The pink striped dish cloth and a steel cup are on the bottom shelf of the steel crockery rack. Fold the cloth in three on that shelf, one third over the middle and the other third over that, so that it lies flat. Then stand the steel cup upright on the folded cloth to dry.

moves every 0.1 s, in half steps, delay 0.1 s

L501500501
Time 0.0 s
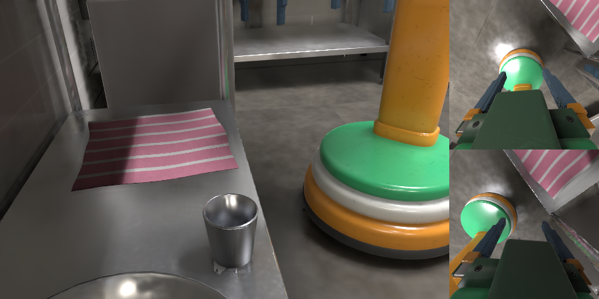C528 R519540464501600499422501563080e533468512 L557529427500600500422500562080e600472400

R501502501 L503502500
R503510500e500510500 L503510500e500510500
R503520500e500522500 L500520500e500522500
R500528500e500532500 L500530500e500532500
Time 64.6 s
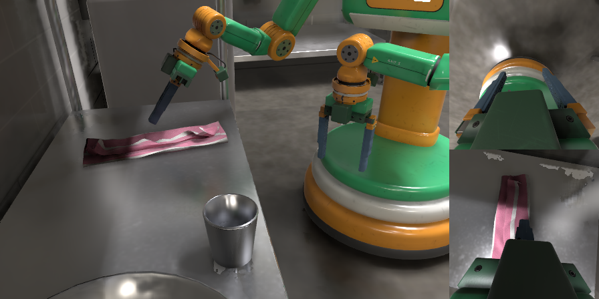C528 R457587439444581481476506597000e528554481 L557607427500600500422500562080e600550400

R500534494500500500514
R504520493
R505506488500500500526
R506500484
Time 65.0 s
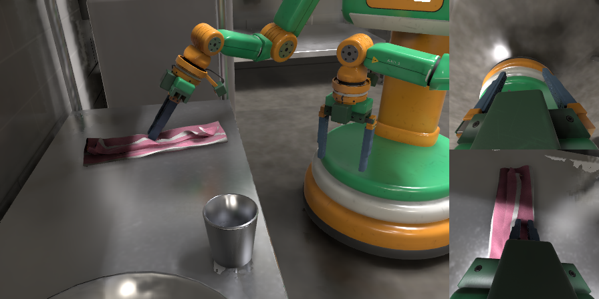C528 R457594437444581481476506597024e529555480 L557607427500600500422500562080e600550400

R506500481500500500520
R506500478
R506500478499500499520
R506500478
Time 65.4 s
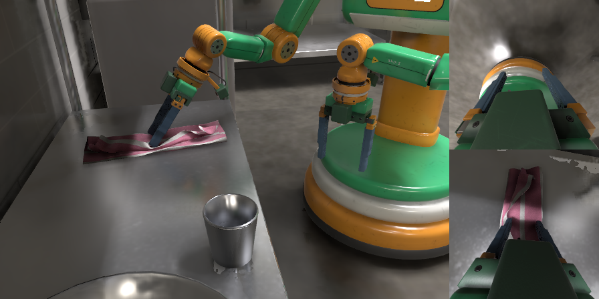C528 R458593433444581482476505597062e529555476 L557607427500600500422500562080e600550400

R507500480
hold
hold
R501500499
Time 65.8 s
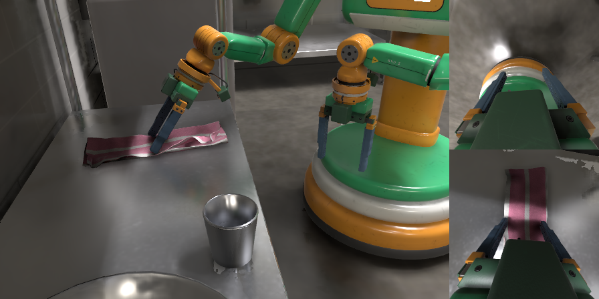C528 R459593430445581481476506597072e529555475 L557607427500600500422500562080e600550400

hold
R501498499
R501486501
R504472504500498500490
R521472519500486497490
R540482533503472494463
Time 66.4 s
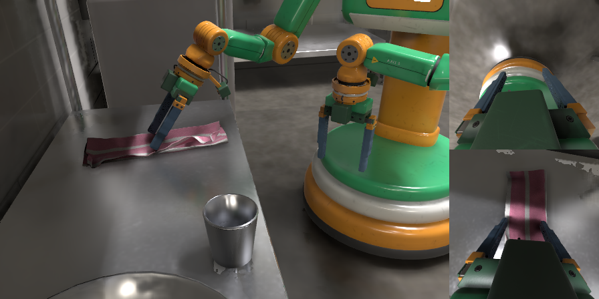C528 R459590430445581481475506597064e528554475 L557607427500600500422500562080e600550400

R550486540504464493500
R552488541504462493466
R552492541505464491500
R549498539505466491494
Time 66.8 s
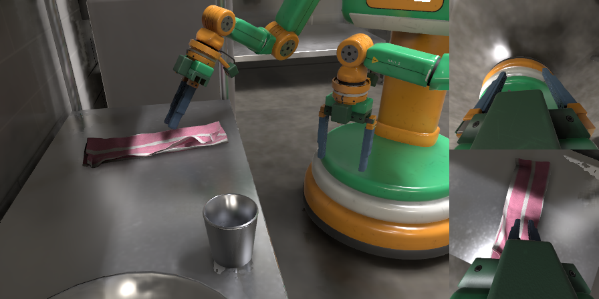C528 R470586439456584469450506586004e532555491 L557607427500600500422500562080e600550400

R534512528503476494500
R519526515503488497500
R509534505
R504534501501498499516
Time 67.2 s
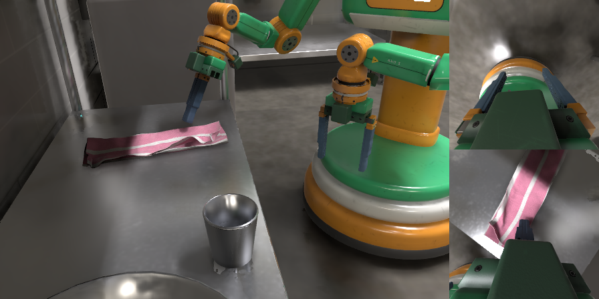C528 R476589444464586465438506578000e534555497 L557607427500600500422500562080e600550400

R507522495
R509506490500500500525
R513498485
R515500484500500500522
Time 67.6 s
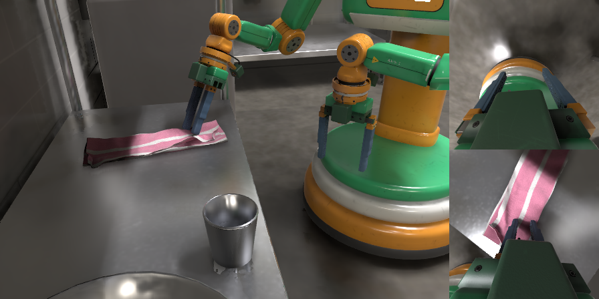C528 R478594443464587465437506578035e536556496 L557607427500600500422500562080e600550400

R516498482
R516498482500500500523
R516498479
R516498482
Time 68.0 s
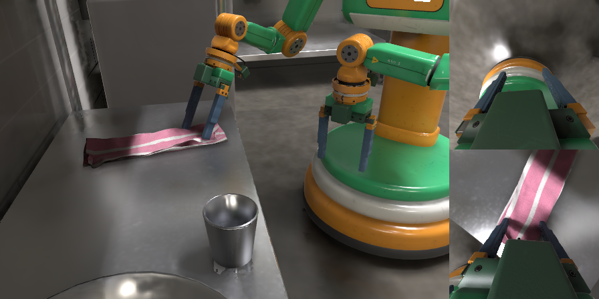C528 R481593439464587465437506578078e537556494 L557607427500600500422500562080e600550400

R509500490
hold
hold
hold
hold
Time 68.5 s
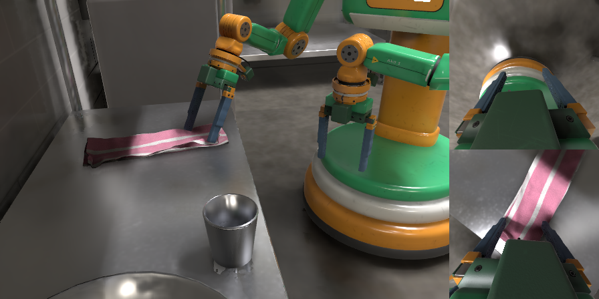C528 R483593437464587465437506578079e538557493 L557607427500600500422500562080e600550400

hold
R503502500
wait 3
R500486500
R503470494499500499490
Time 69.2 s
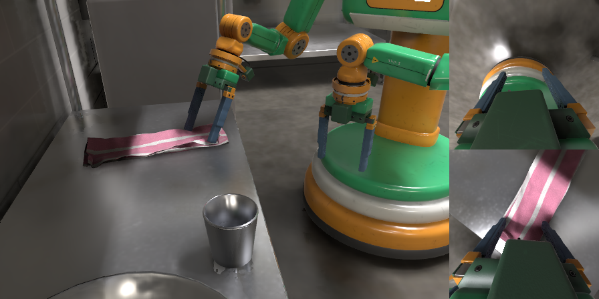C528 R483593437464586465437505578079e538557493 L557607427500600500422500562080e600550400

R512462463493494505500
R522460431491486510493
R527460414486484512500
R529464411486482512496
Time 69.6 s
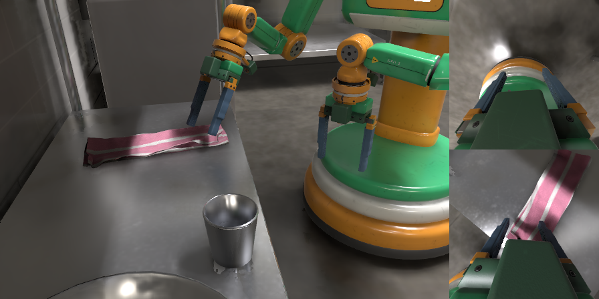C528 R485586429463584460433506574064e536557489 L557607427500600500422500562080e600550400

R531472409486482512500
R531478406485482514500
R532484408484482512500
R531490409485482511504
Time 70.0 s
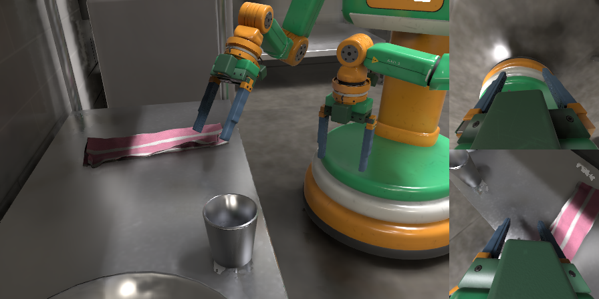C528 R492580409461576448424506565060e536558480 L557607427500600500422500562080e600550400

R532496411486480512500
R531500412485480514506
R531506412486482512500
R532510413486482512510
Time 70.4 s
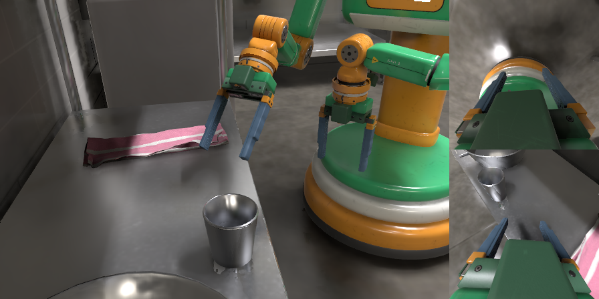C528 R499579387463566434415504552070e539558469 L557607427500600500422500562080e600550400

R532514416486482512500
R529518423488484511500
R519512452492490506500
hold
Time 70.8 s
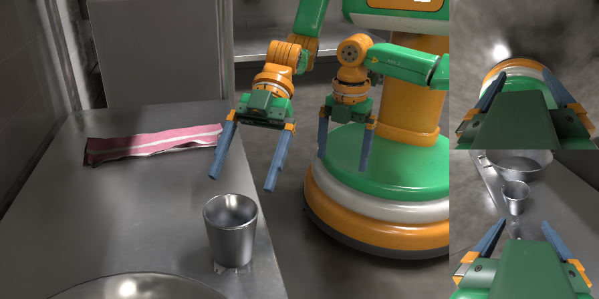C528 R505582369466557425409501541080e540556462 L557607427500600500422500562080e600550400

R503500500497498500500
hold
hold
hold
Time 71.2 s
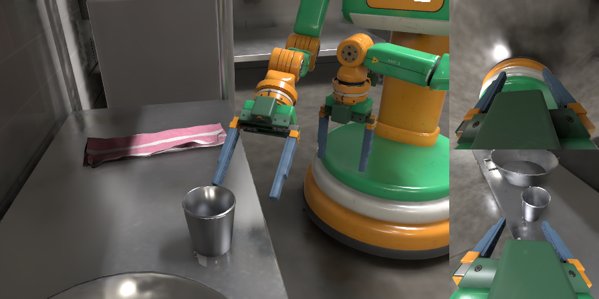C528 R505582369467556424409501540080e540557463 L557607427500600500422500562080e600550400

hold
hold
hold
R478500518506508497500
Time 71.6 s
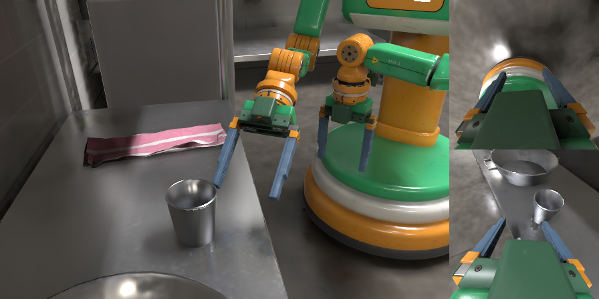C528 R505582369467556424409501540080e540557463 L557607427500600500422500562080e600550400

R455502535510514495500
R447502541512516495500
R452500538512514495500
R473498524508510497500
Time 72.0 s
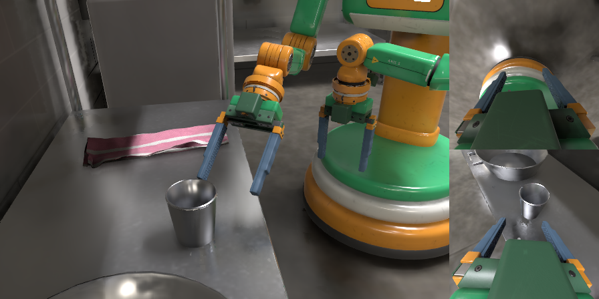C528 R497583375463561430412501548080e537556463 L557607427500600500422500562080e600550400

R492500509
hold
hold
R495508466
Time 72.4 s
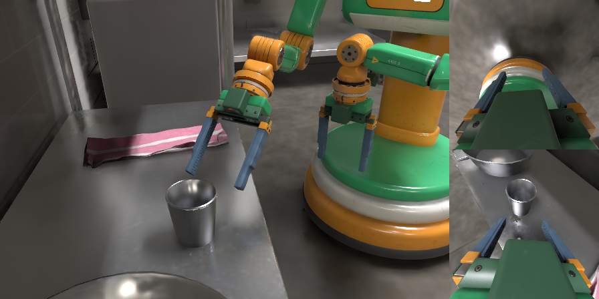C528 R494583378461565434414501551080e536555463 L557607427500600500422500562080e600550400

R489516434
R485514438
R482508454
R481504461
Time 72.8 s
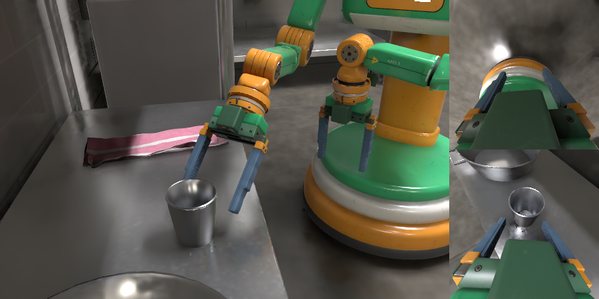C528 R491586367461565435414501552080e535551454 L557607427500600500422500562080e600550400

R481502467
R488500481
hold
hold
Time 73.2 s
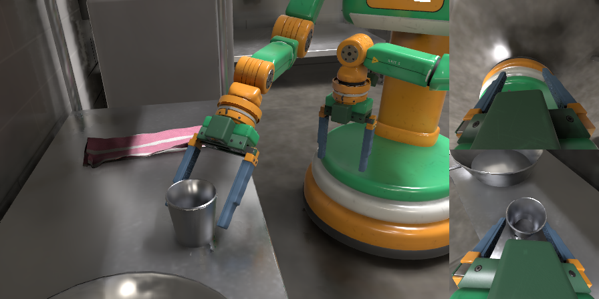C528 R487587361461565434414500552080e532544447 L557607427500600500422500562080e600550400

R501498501499500499497
hold
R501498501499500501497
hold
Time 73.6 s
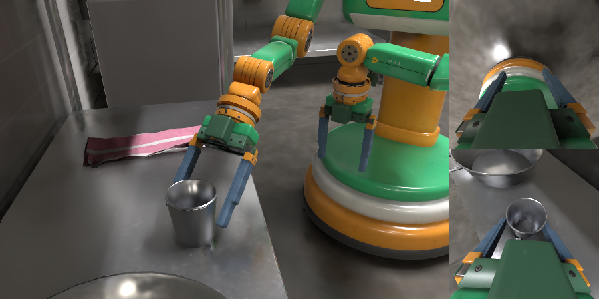C528 R487587361461564434414501552074e532544447 L557607427500600500422500562080e600550400

R500500500500500500497
R500500500
R503498500500500500497
hold
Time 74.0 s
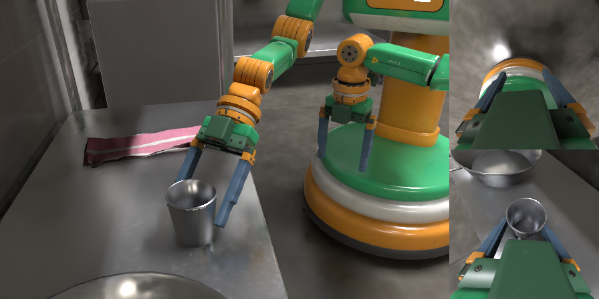C528 R487587361461564434414501552068e532544447 L557607427500600500422500562080e600550400

R501498501500500500497
hold
R500500500500500500497
hold
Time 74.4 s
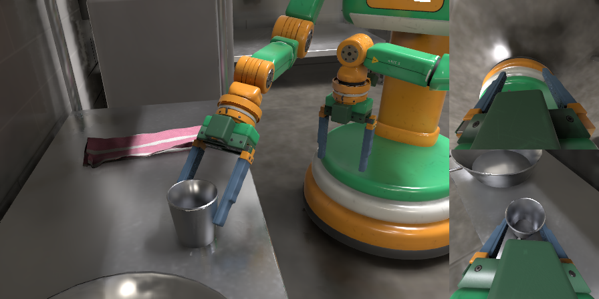C528 R487587361461564434414501552064e532544447 L557607427500600500422500562080e600550400

R501500501500500500497
hold
hold
R500500500500500500497
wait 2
R498476509
R491456522500502500500
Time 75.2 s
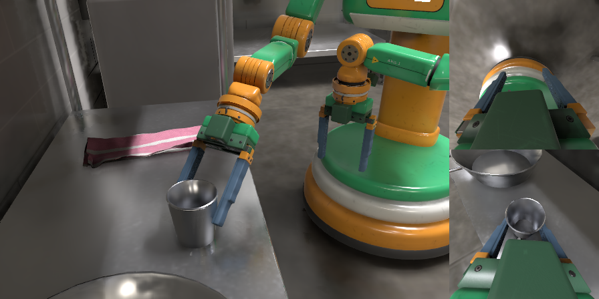C528 R487586361461565434414501552064e532545447 L557607427500600500422500562080e600550400

R478454548499508501500
R468460571499512501500
R462472584500514500500
R459482590501516501500
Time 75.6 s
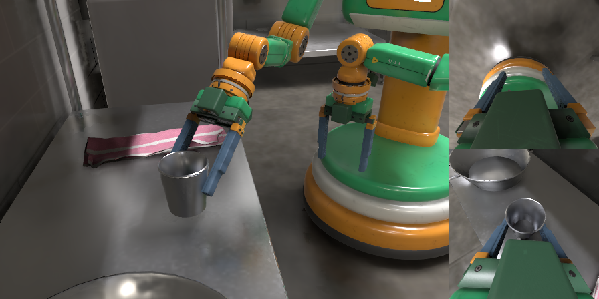C528 R483578371458564436417501556064e531549454 L557607427500600500422500562080e600550400

R457486593501516501500
R457490593500516500500
R458496591500516500500
R459500590501516501500
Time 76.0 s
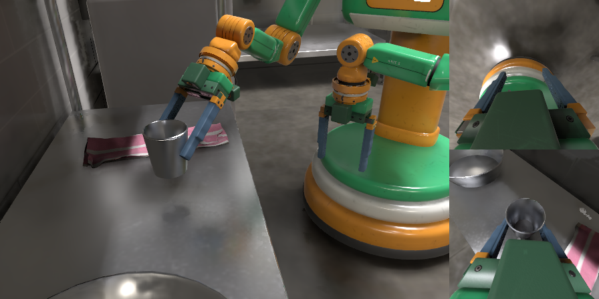C528 R474575391451564441424502564064e529553467 L557607427500600500422500562080e600550400

R459502590501516501500
R459504590501516501500
R461508588501516501500
R462512587501516501500
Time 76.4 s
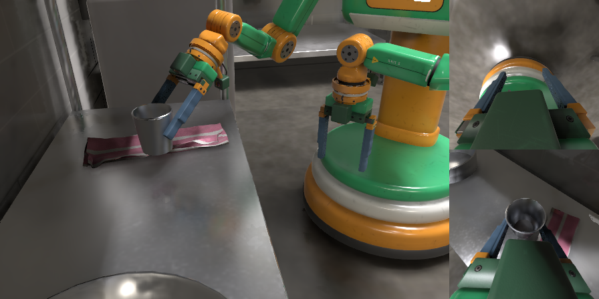C528 R464576413444564448432501574064e528555482 L557607427500600500422500562080e600550400

R466518577501514501500
R471526565501512501500
R482534543
R491536522501504501500
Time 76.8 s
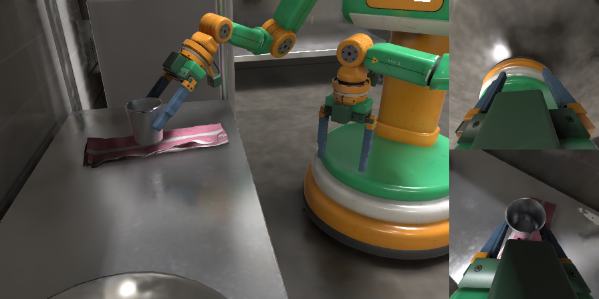C528 R458580427440564452439501579064e530554489 L557607427500600500422500562080e600550400

R498532509
R501524501
R503512500
R501510501
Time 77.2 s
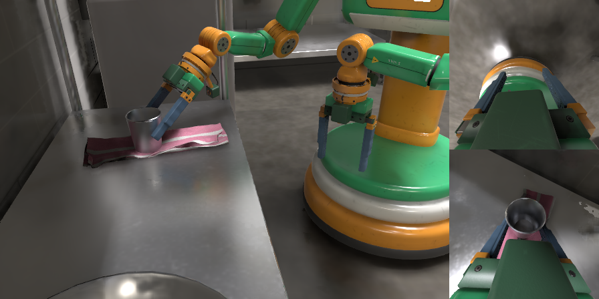C528 R457586430439564453440501580064e532555490 L557607427500600500422500562080e600550400

hold
hold
R503502500501500499517
R506500503
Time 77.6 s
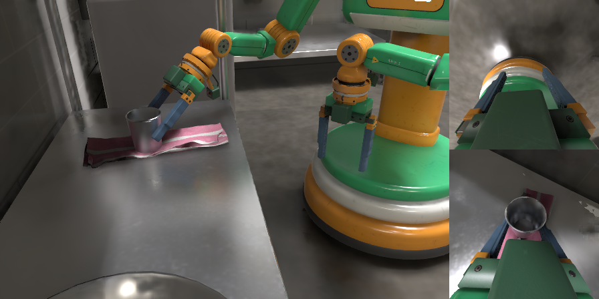C528 R457587430439564454440501580063e532555490 L557607427500600500422500562080e600550400

R521494516
R538486529
R549474536
R549462536
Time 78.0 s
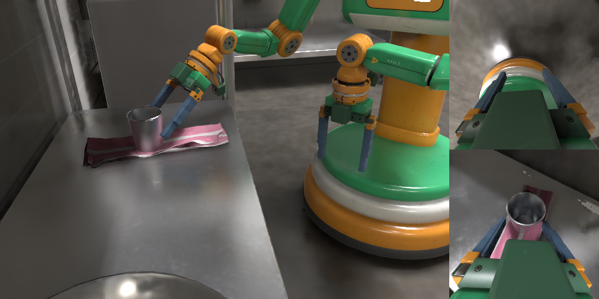C528 R461586433439565454440501580080e535556494 L557607427500600500422500562080e600550400

R544444532
R537434528
R523456516
R509484505
